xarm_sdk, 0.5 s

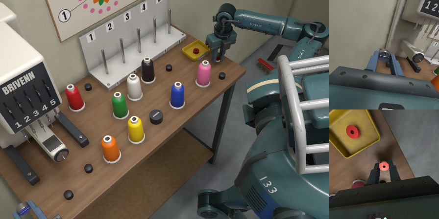R 149 -595 29, 1 -1 -100, -90 -45 -1, 25. L 698 93 144, 72 -70 0, -70 -72 1, 31. Base. Camera 345 351 901, 2 -61 -79, -100 -2 0
right.set_servo_cartesian([149.3, -594.6, 29.2, -179.4, -0.7, -63.6])
right.set_gripper_position(190)
left.set_servo_cartesian([698.3, 92.8, 143.6, 73.4, -89.6, 62.4])
left.set_gripper_position(236)
base.move(0.0, 0.0, 0.0)

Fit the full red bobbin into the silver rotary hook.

right.set_servo_cartesian([223.2, -553.3, 100.4, -177.7, -12.5, -61.4])
right.set_gripper_position(168)
left.set_servo_cartesian([698.2, 92.9, 143.1, 77.2, -89.6, 58.5])
left.set_gripper_position(136)
base.move(-0.1, 0.1, 0.0)
